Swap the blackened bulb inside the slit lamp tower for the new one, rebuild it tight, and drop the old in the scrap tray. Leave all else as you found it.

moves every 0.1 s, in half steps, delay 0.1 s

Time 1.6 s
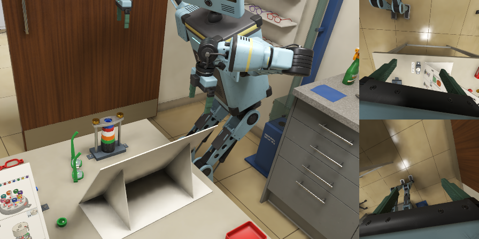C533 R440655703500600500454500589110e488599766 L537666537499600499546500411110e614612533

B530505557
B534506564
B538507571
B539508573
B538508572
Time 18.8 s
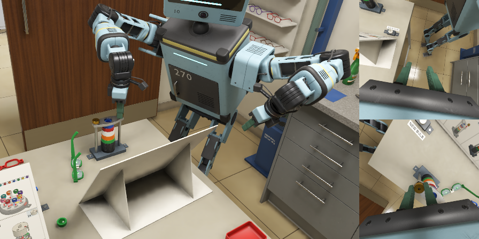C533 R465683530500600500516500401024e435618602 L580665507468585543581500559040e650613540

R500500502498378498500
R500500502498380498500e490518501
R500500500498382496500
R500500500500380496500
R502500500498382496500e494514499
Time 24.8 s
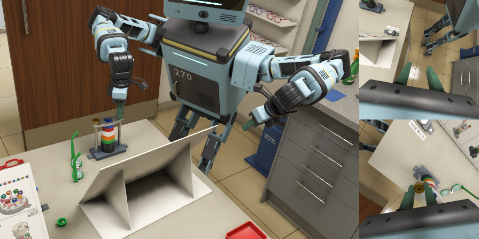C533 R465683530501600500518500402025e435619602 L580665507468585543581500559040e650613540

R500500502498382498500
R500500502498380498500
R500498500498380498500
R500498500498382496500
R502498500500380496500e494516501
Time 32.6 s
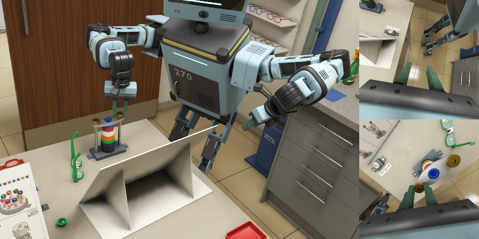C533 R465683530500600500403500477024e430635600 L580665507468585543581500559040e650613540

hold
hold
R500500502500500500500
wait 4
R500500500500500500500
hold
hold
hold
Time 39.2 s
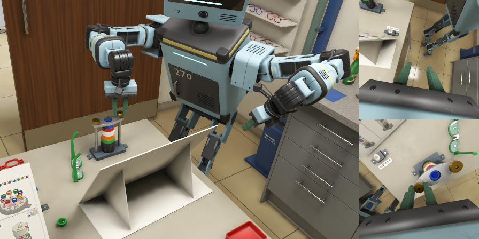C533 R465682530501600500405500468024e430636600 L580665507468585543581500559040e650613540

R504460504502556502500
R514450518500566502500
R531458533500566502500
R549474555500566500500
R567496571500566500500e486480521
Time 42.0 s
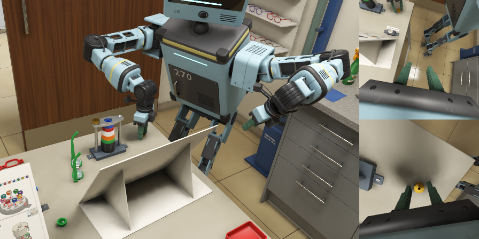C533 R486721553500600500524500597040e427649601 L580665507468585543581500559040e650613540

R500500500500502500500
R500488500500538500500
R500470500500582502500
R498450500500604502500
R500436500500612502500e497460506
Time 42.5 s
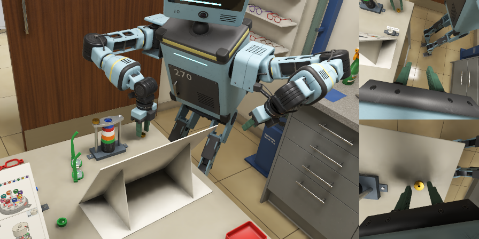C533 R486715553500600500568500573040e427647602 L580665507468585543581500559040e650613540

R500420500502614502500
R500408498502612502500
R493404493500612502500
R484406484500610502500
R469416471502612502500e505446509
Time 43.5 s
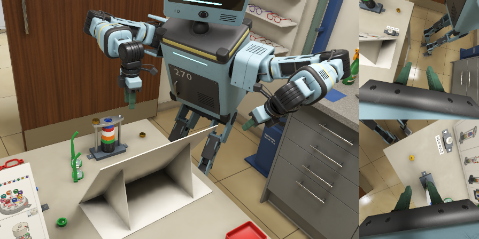C533 R471676539501600501536500407040e429624605 L580665507468585543581500559040e650613540

R428478432500612502500
R428486432500612502500
R436494439500610502500
R443502446502610502500
R456506457502594504500
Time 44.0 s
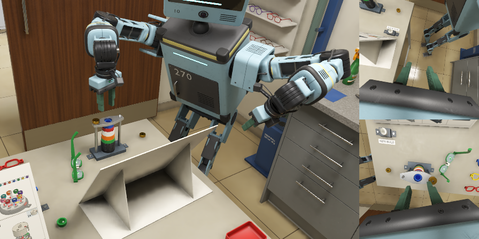C533 R452672522501600501436501423040e436622599 L580665507468585543581500559040e650613540

R469506469500572504500
R484504484500540502500
R492502495500516500500
hold
hold
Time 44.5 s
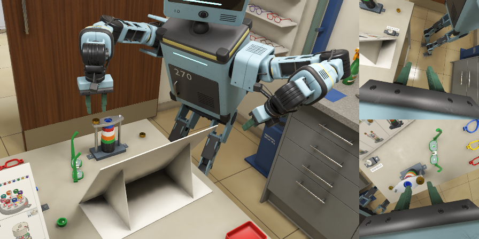C533 R446672516501600501408501460040e443624593 L580665507468585543581500559040e650613540

R500524500
R498548500
R498554500500500502500
R498542498
R500526500
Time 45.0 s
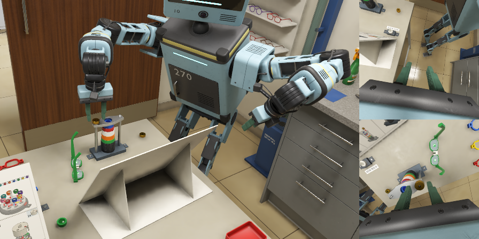C533 R446682516500600501408500460040e441628593 L579665507468585543581500559040e650613540

R500510500498500500472
hold
R500500500
hold
R500500500500492500500
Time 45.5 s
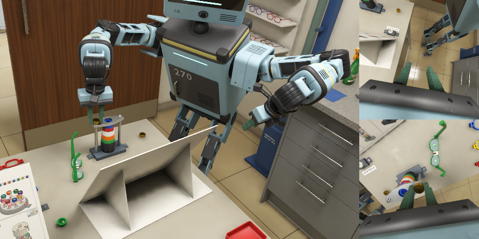C533 R445684516500600500408500460025e439629594 L579665507468585543581500559040e650613540

R500500500500450498500
R500500500500406498500
R500500500500384498500
R500500500500380498500
R500500500500382498500
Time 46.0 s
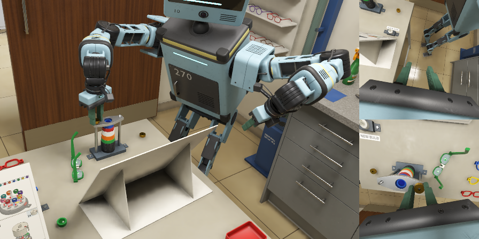C533 R446684516499600500456500410025e439631593 L580665507468585543581500559040e650613540

R498500500500382496500e500504500
R498500498500384496500
R498500498498382498500
R498500498498382498500
R498500498498382498500
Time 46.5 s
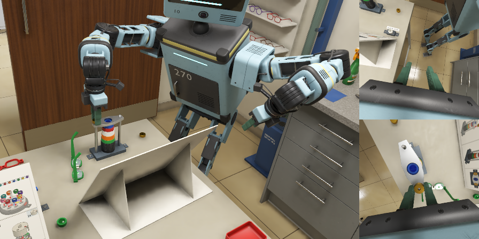C533 R446684516500600501561501421025e439632593 L580665507468585542581500559040e650613540

R498500496496380498500
R500500496496380498500
R500500496496382498500
R500500496498386496500
R500500496498386496500
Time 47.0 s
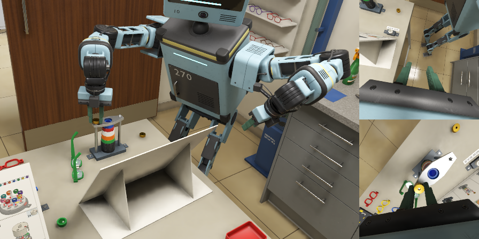C533 R445684516499600500598501520025e438634593 L579665507468585543581500559040e650613540

R500500496498388496500e500500502
R502500496498386496500
R502500496498388496500
R502500496498386496500
R502500498500386496500
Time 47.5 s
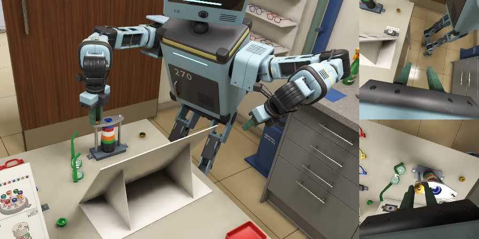C533 R445684516499600500530500595025e438635593 L579665507468585543581500559040e650613540

R502500498500386498500
R502500498500386498500
R502500498500388496500
R502500498500388496500
R502500500498388498500
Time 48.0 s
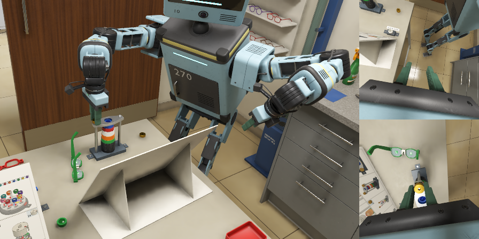C533 R445684516500600500431500573025e438636593 L580665507468585543581500559040e650613540

R502500500498386498500
R502500500498404498500
R502500500500450498500
R500500500500486498500
hold
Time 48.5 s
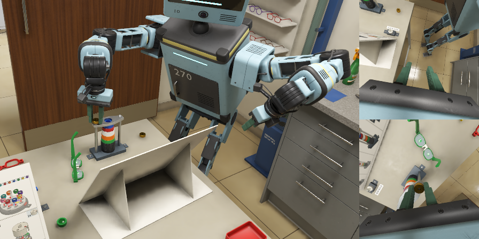C533 R445684516499600500400499505025e438637593 L580665507468585543581500559040e650613540

hold
R500500502500548498515
R502502502500594500500e498492502
R500502502500610500500
R500498500500612500500
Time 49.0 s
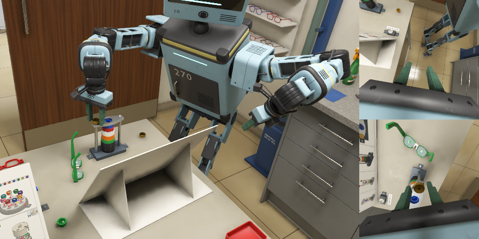C533 R446684516499600500412499547040e438636593 L579665507468585543581500559040e650613540

R500500500502614500500
R500500500502614500500
R500500500500612502500
R500500500500612502500
R500500500502612500500
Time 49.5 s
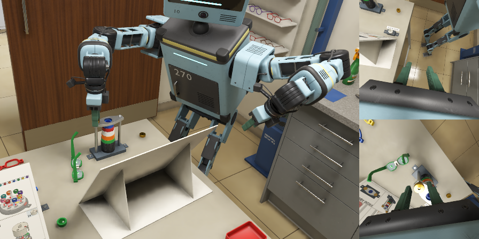C533 R446684516500600500499500600040e438635593 L580665507468585543581500559040e650613540

R500500500502614500500
R500500500500614502500
R500500500500612502500
R500500500502614502500
R500500500502614502500e504488500
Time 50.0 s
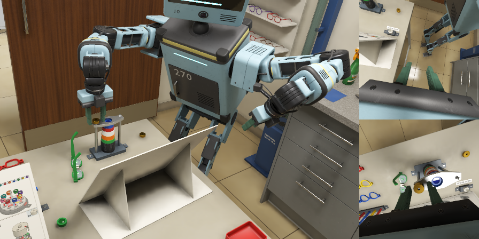C533 R445684516500600500587500549040e438635593 L580665507468585543581500559040e650613540

R500500500500612502500
R500500500500614502500
R500500500502614500500
R500498500502614500500
R500500500502616502500
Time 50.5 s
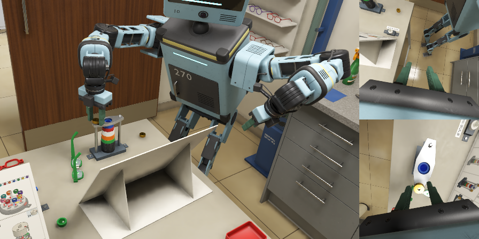C533 R445684516500600500584500446040e438633593 L580665507468585543581500559040e650613540

R500500500500620502500
R500500500500618502500
R500500500502618502500
R500500500502618500500
R500500500502618500500
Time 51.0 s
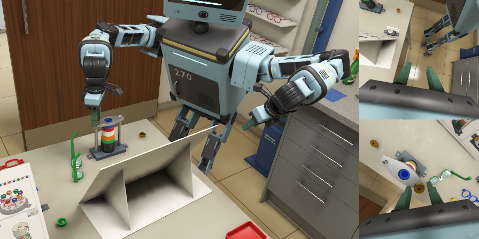C533 R446684516500600500489500401040e439631594 L580665507468585543581500559040e650613540

R500500500502590500472
R500500500500500500500
R500500500498418500500e498498504
R502500500498386500500
R502500500498382498500
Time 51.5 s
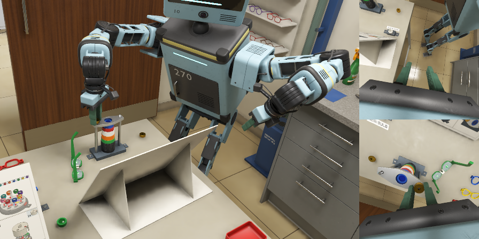C533 R445684516500600500492500400024e439631594 L580665507468585543581500559040e650613540

R500500500498380498500
R500500500498380498500
R500500500498382498500
R500500500498380498500
R500500500498384498500
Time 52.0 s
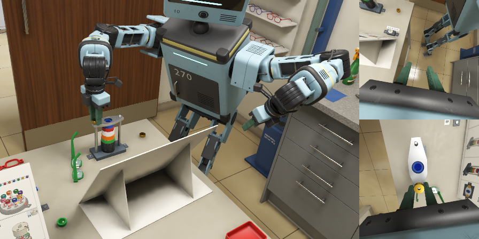C533 R445684516500600501580501440024e439633593 L580665507468585543581500559040e650613540

R500500500498388498500
R500500500498386496500
R500500500498388496500
R500500500498388496500
R500500500498386496500e498498502
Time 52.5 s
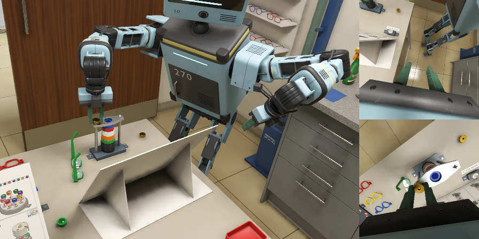C533 R445684516499600500591501542024e438634593 L580665507468585543581500559040e650613540

R500500500500386496500
R500500500500388498500
R500500500500386498500
R500500500500386498500
R500500500500388498500
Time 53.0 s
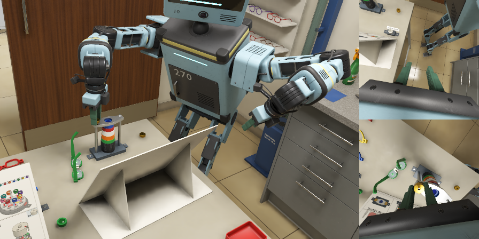C533 R445684516499600500496500600024e438635593 L580665507468585543581500559040e650613540

R500500500500388498500
R500500500500386498500
R500500500500386498500
R500500500500388498500
R500500500500388498500
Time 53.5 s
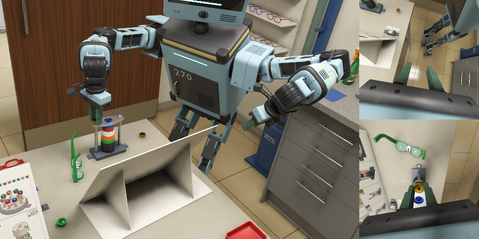C533 R445684516499600500416499554024e438636593 L580665507468585543581500559040e650613540

R500500500500408498500
R500500500500452498500
hold
hold
R500500500500548498515
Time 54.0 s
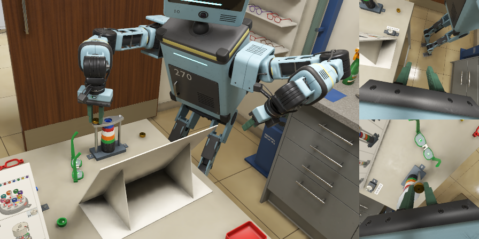C533 R445684516499600500400499504024e438637593 L580665507468585543581500559040e650613540

R500500500500596500500
R500500500500612500500e497494506
R502500500500612500500
R502500500500612500500
R500502500502612502500
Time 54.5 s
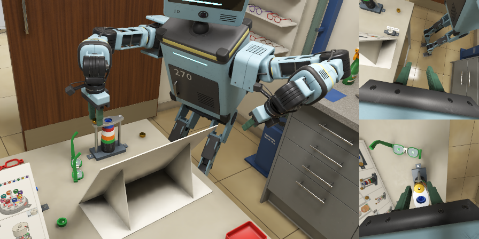C533 R446684516500600500448500586039e438636593 L580665507468585543581500559040e650613540

R498500500502614502500
R500500500500614502500
R500500500500614500500
R500500500500612500500
R500500500502612502500e504490498
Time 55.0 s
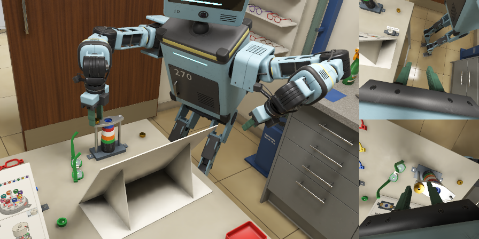C533 R445684516500600500541500591039e438636593 L580665507468585543581500559040e650613540

R500500500502614502500
R500498500500614502500
R500500500500612500500
R500500500502614500500
R500500500502614502500
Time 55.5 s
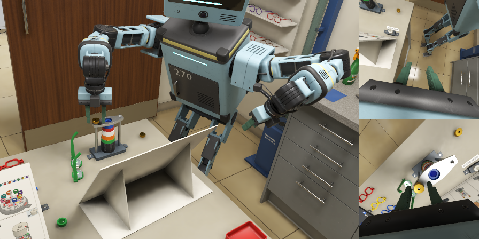C533 R445684516500600500600500497039e438634593 L580665507468585543581500559040e650613540

R502500500502614502500
R502500500500614502500
R500500500500616502500
R498500500502618500500
R500500500502620500500e504488500
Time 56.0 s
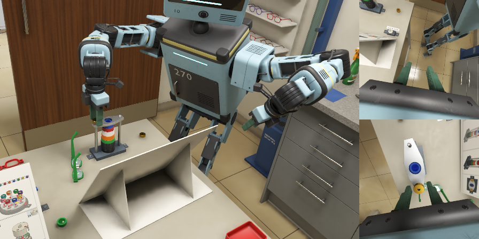C533 R446684516500600500553500415039e438633594 L580665507468585543581500559040e650613540

R500500500502620502500
R500498500502618502500
R500498500500618502500
R502500500500590500472
R500500500500500500500
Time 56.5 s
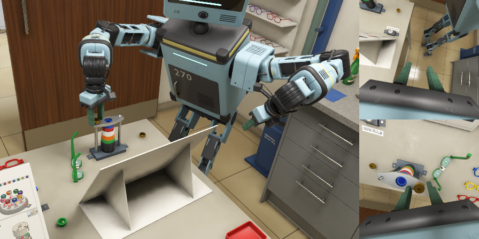C533 R446684516500600499444500417037e439630594 L580665507468585543581500559040e650613540

R500500500500418500500
R500502500500384498500
R500502500500382498500
R500502500500382498500
R500502500498380498500
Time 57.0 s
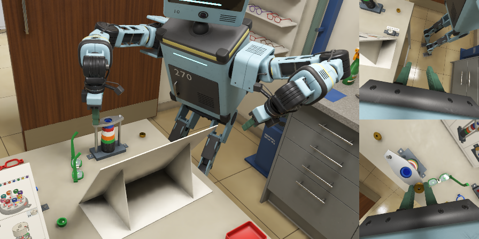C533 R445683516500600500535500407024e439632593 L580665507468585543581500559040e650613540

R500502500498380498500
R500502500498382498500
R500502500498384498500
R500502500498386498500e498502500
R500502500498386498500
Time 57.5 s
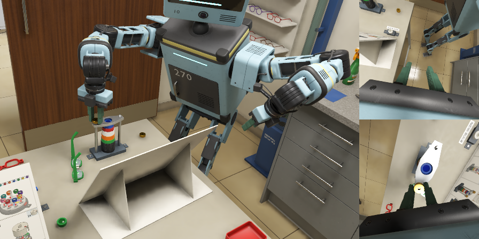C533 R445683516499600500600501490024e438633593 L580665507468585543581500559040e650613540

R500502500498388498500
R500502500498386496500
R502500500500388496500
R502500500500388496500
R502500500500386496500
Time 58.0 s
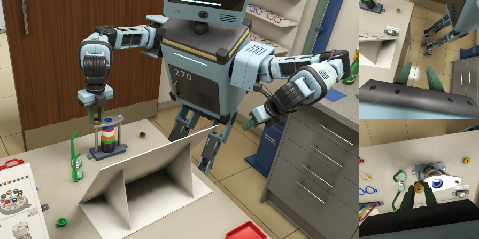C533 R445683516499600500557501582024e438635593 L579665507468585543581500559040e650613540

R502500500500386498500
R500500500500388498500
R502500500500386498500
R502500500500386498500e502498498
R502500500500386498500
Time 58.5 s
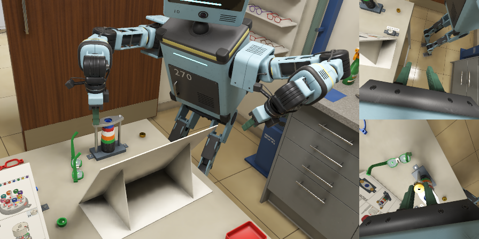C533 R445683516499600500465500594024e438636593 L579665507468585543581500559040e650613540

R502500500500388498500
R500500500500386498500
R500500500500388498500
R500500500500408498500
R502500500498452498500
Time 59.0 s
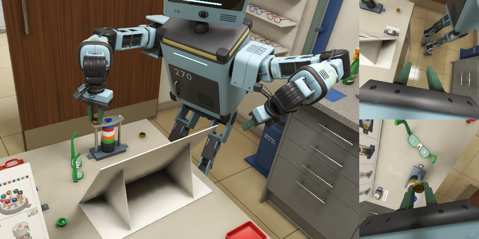C533 R445683516499600500400499510024e438637593 L580665507468585543581500559040e650613540

hold
hold
hold
R500500500500548498516
R500500500502596500500
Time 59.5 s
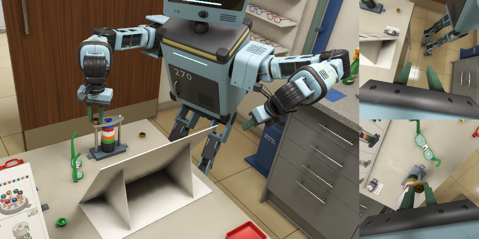C533 R445683516499600500400499509024e438637593 L579665507468585543581500559040e650613540

R500500500502612500500
R500500500500614500500
R500500500500614502500
R500500500500612502500e500490500
R500500500500612500500
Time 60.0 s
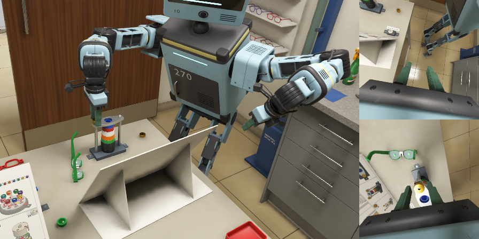C533 R446683516500600500468500595040e438636593 L579665507468585543581500559040e650613540

R500500502502614500500
R500500502502614500500
R500500500502612502500
R500500500500614502500
R500500500500612502500
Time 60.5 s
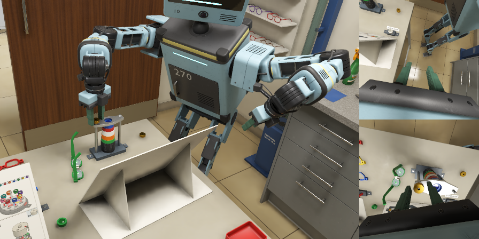C533 R446683516500600500568500573040e438635593 L580665507468585543581500559040e650613540

R498500500502612502500
R500500498502614502500
R502500498500612502500
R500500500500612502500
R498500502502614500500e502488504
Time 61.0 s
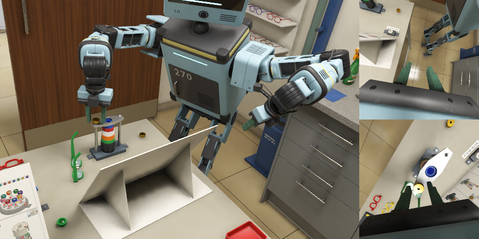C533 R446683516500600500599500487040e438634593 L580665507468585543581500559040e650613540

R500500500502616500500
R502500500502618502500
R502500500500616502500
R500500500500620502500
R498500500502620500500
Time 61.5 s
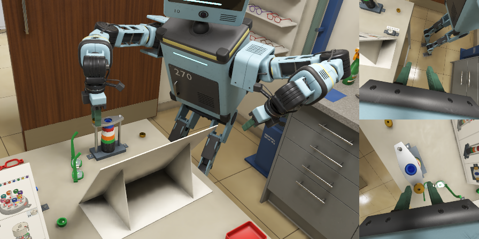C533 R446683516500600500533500406040e439632594 L580665507468585543581500559040e650613540

R500500500502620500500
R500500500502620502500
R500500500502588502472
R500500500500500500500
R500500500498418498500
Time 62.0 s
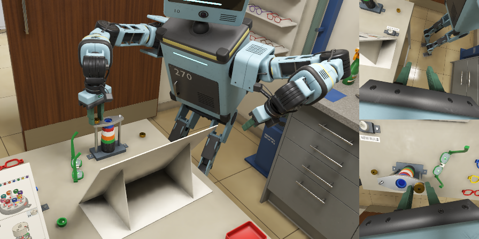C533 R445683516500600500445500416025e439630594 L580665507468585543581500559040e650613540

R502500500498386498500
R502500500498380498500
R500500500498382498500
R500500500498382498500
R500500500498382498500
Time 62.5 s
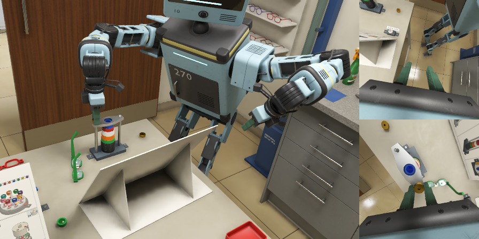C533 R445683516500600500546500411024e439632593 L580665507468585543581500559040e650613540

R500500500498380498500
R500500500498384498500
R500500500498386498500e498498502
R500500500498386496500
R500500500498386496500
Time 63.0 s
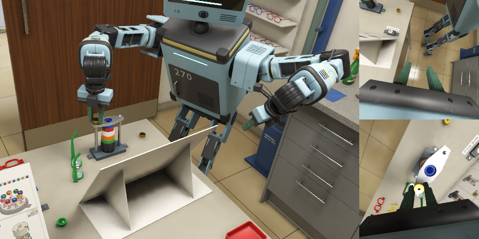C533 R445683516499600500600501500024e438633593 L580665507468585543581500559040e650613540

R500500500498386496500
R500500500500388496500
R500500500500388498500
R500500500500386498500
R500500500500388496500
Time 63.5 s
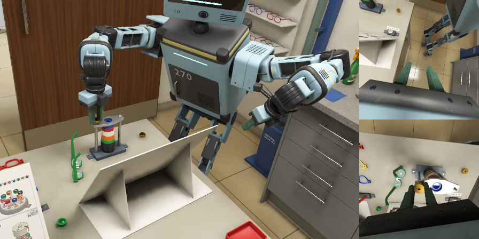C533 R445683516499600500547501588024e438635593 L580665507468585543581500559040e650613540

R500500500500388496500
R500500500500386498500
R500500500500386498500
R500500500500386498500
R500500500500388498500
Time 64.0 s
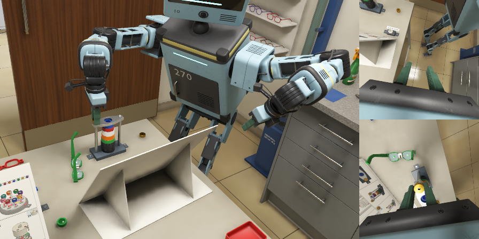C533 R445683516499600500446500584024e438636593 L580665507468585543581500559040e650613540

R500500500500386498500
R500500500498386496500
R500500500498410498500
R500500500500454498500
hold
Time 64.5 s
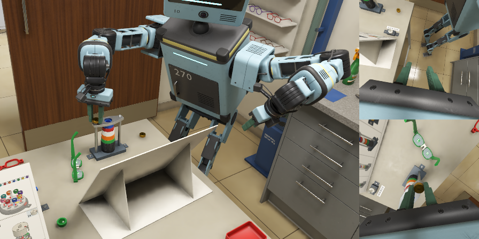C533 R445683516500600500400500506024e438637593 L580665507468585543581500559040e650613540

hold
R500500500500548500516e500492502
R500500500500596500500
R500500500500612500500
R502500500500612500500
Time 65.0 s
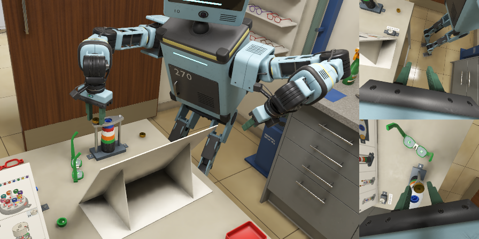C533 R445683516500600500412500548040e438636593 L580665507468585543581500559040e650613540

R500500500502614502500
R500500500502612502500
R500500500500614500500
R500500500500612500500
R500500500502612502500
